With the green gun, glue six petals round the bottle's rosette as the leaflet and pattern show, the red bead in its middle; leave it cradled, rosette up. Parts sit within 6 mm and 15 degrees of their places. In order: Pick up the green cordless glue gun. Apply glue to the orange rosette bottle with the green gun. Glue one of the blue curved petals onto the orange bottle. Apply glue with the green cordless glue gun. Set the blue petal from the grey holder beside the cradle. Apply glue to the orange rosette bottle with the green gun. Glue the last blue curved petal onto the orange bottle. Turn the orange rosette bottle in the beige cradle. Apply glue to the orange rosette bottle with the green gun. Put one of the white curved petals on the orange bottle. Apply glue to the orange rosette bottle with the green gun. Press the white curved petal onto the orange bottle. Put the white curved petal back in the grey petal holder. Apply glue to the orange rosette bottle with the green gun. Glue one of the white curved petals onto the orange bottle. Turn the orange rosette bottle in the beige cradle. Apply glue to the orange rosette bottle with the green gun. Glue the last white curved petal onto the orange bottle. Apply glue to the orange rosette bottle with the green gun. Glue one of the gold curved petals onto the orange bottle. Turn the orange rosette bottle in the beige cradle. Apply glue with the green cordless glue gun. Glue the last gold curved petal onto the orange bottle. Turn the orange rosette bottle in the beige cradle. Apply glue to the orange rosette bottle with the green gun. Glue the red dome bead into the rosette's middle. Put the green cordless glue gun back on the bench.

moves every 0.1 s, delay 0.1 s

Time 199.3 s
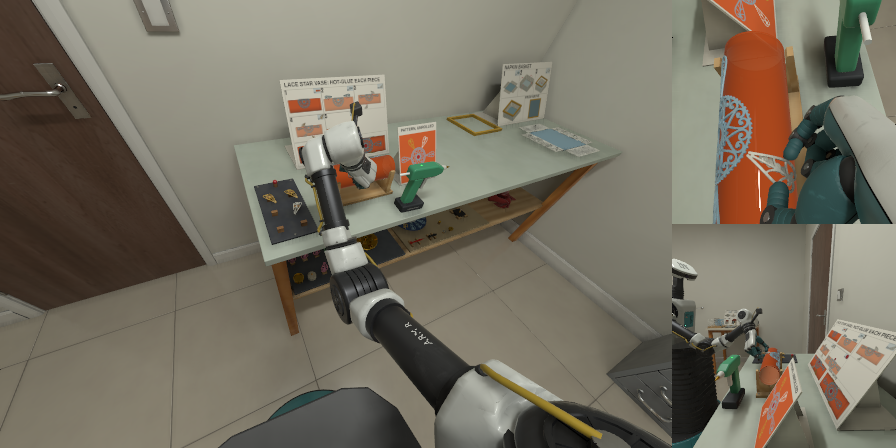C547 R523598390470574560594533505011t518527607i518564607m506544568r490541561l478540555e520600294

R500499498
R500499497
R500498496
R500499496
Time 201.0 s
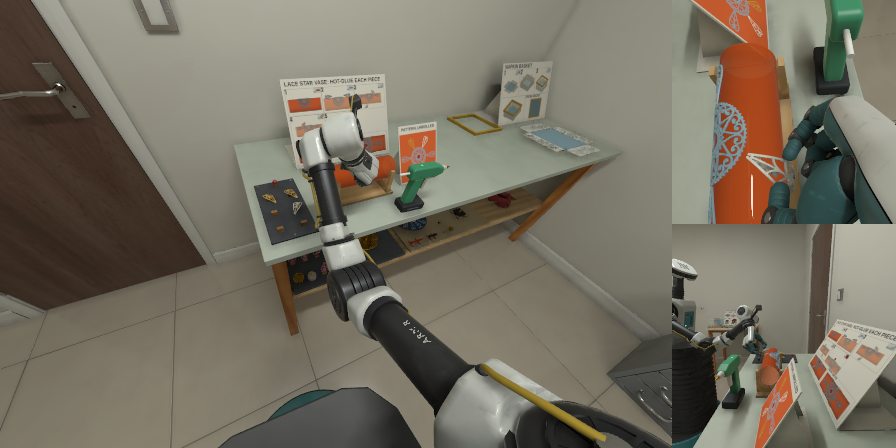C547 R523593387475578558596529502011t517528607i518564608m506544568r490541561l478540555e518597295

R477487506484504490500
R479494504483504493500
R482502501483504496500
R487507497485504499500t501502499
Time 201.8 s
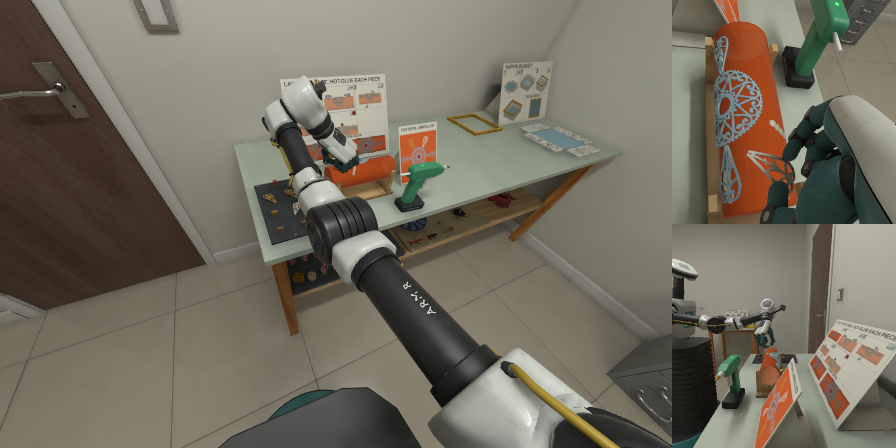C547 R512592389493596527598511486011t518528607i518564608m506544568r490541561l478540555e509567305

hold
hold
R499500498499498501500
R499502498497497501500
R500504498496495500500
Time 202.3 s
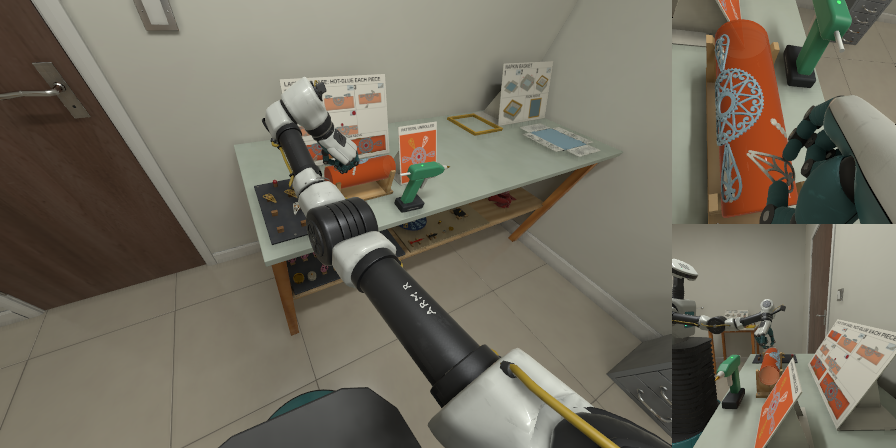C547 R512593389491596526598512488011t518528607i518564608m506544568r490541561l478540555e509567305

R500504498495495500500
R500503498497496500500
R499501499
R499500498500499500500
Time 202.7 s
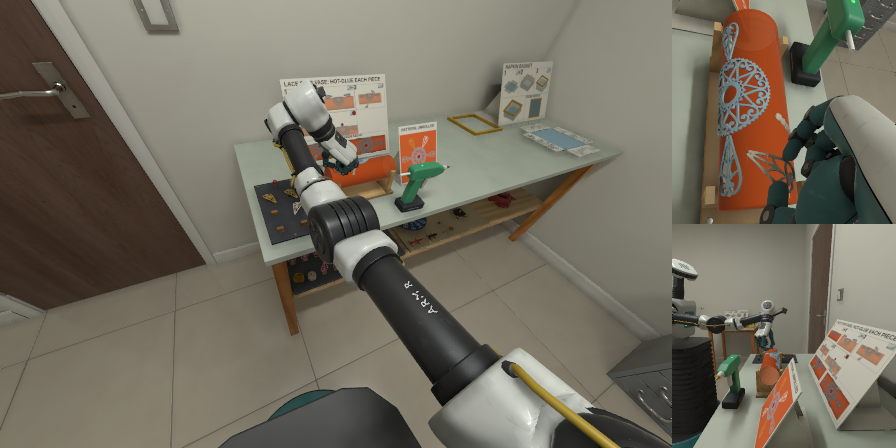C547 R512595388490597520599512492011t518528607i518564608m506544568r490541561l478540555e510567305

Rt499501499i500497498
Rt500501500i500499500
Rt500499500i500501500
Rt500496500i500503500
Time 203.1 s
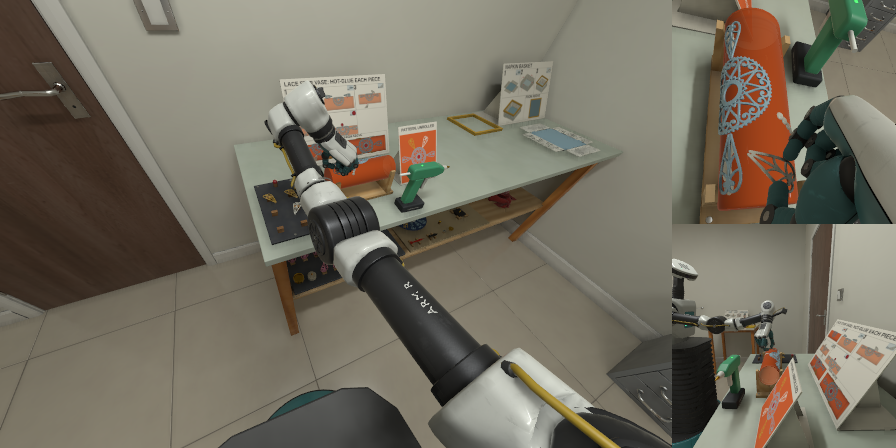C547 R512595388490597520599512493011t518528607i518564608m506544568r490541561l478540555e510567305

Rt500494500i500506500
Rt499494500i499507500m500500503r500500502l500500502
Rt499497500i499506500m500500504r500499503l501499503
Rt499501500m500500504
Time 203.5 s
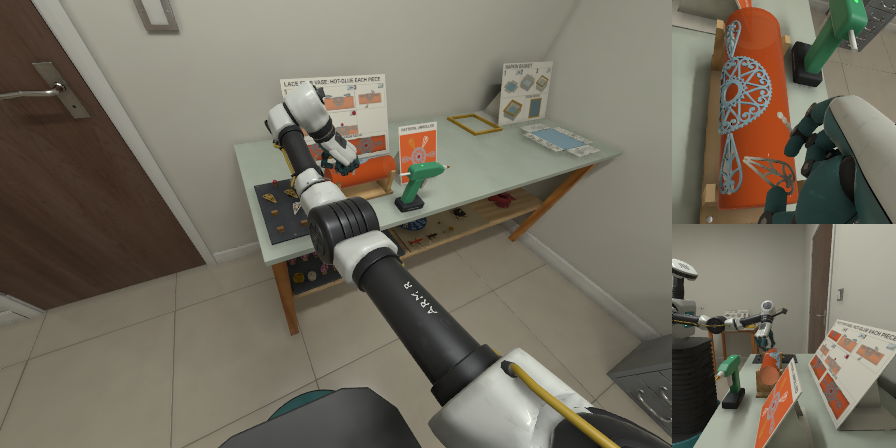C547 R512595388490597520599512493019t518522607i518569608m506544569r490541561l478540555e510567305

Ri499502500m500500503r500499503l501499503
Ri500499500r500500502l500500502
Ri500498500r500500502
Rm500500501
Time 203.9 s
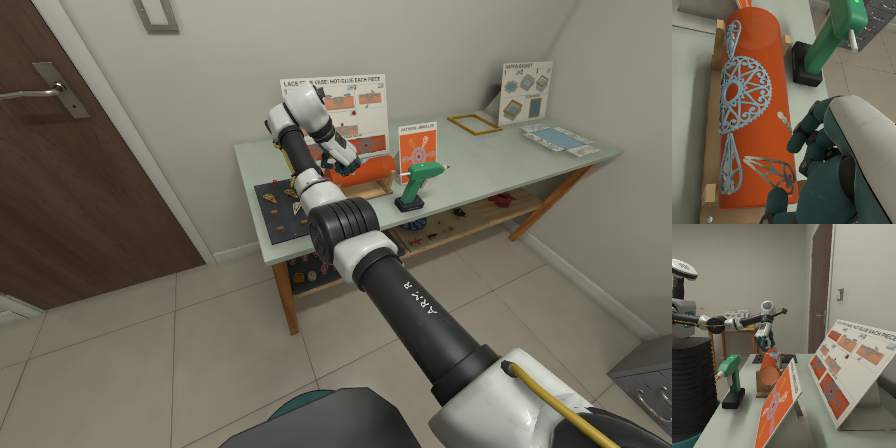C547 R512595388490597520599512493019t517523607i517572608m506544574r490540565l479539559e510567305

hold
hold
hold
hold
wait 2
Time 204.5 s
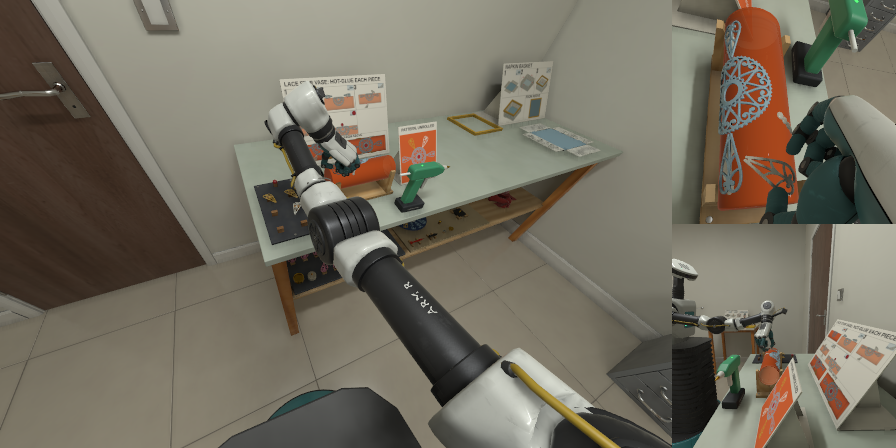C547 R512595388490597520599512493019t517523607i517570608m506543574r490540566l479539560e510567305

Rt500497500i500503500
hold
hold
hold
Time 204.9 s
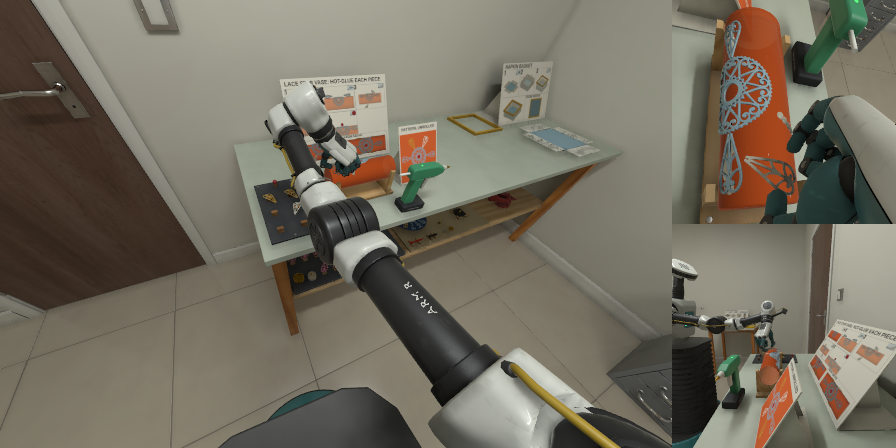C547 R512595388490597520599512493023t517521607i517573608m506543574r490540566l479539560e510567305

R500496498
R500494497
R500489497
R500482496
R500478497
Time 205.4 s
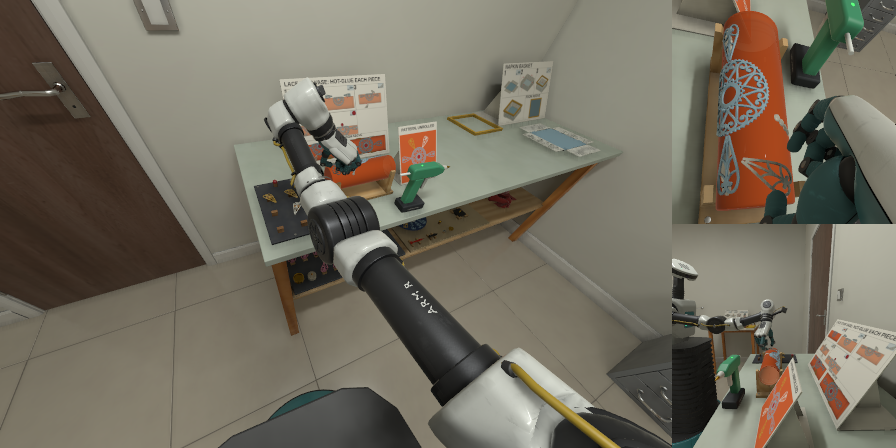C547 R512593388490597520599512493023t517521607i517573608m506543574r490540566l479539560e510567305

R500479497
R500486497
hold
R500497498
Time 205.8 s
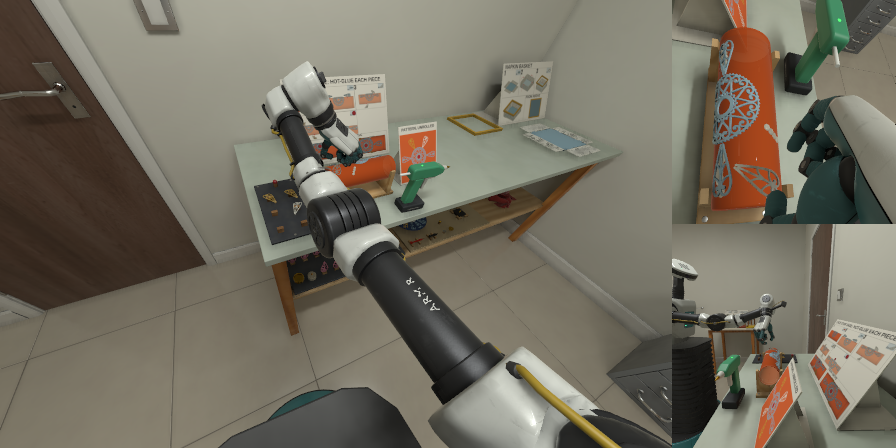C547 R512587388490597520599512493023t517521607i517573608m506543574r490540566l479539560e510563306

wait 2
Rt500499501i499501502m500500501
Rt500495508i499508510m500501511r500499505l500499501
Rt501484515i501520516m499509531r499501525l502497513
Rt501474515i502524514m498538547r496527550l499509538
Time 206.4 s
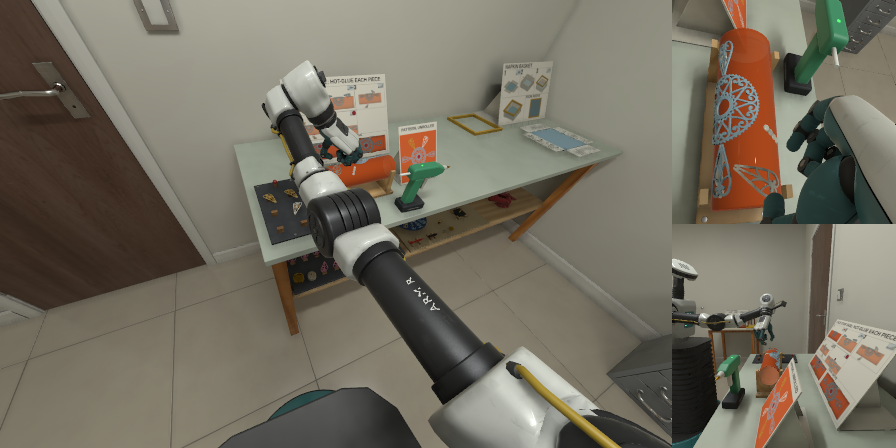C547 R512586388490597520599512493029t517517612i516579615m506543581r490539569l479539561e510563306

Rt501474508i504519506m498559537r497558549l493542547
Rt498483501m499552518r499558528l491562529
Rt497493499i503505499r501535507l494554504
Ri502504499m500510499r501516498l498528493
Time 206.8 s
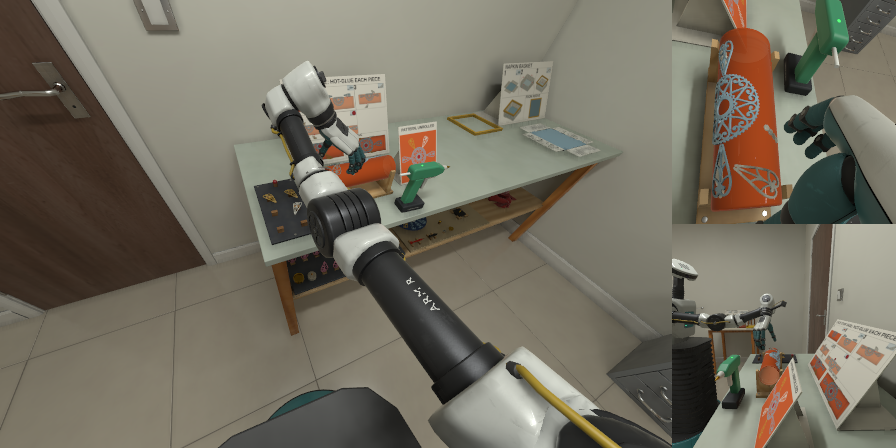C547 R512587388490597520599512493096t517489624i520602625m504601626r487594623l472586609e510563306

Rr500510498l501510495
Rl501504498
R502497499502500500500t500511501i500489501m500488500r500489499l501492504
R507496498506501500500r500488500l500491504
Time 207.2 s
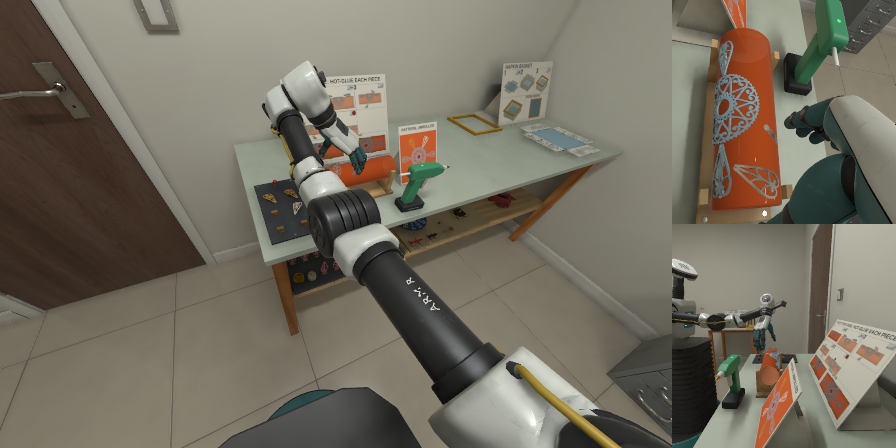C547 R512586388490597520599512493096t515489623i521605624m504606625r488606621l472602603e510563306

R515495496511501499500t500507500i500489500m500488500r500489500
R522493493516502499500t500505500l500497501
R526491491519502499500t500504500i500498500m500499500
R530489487521502500500t500507501i500498501m500499500
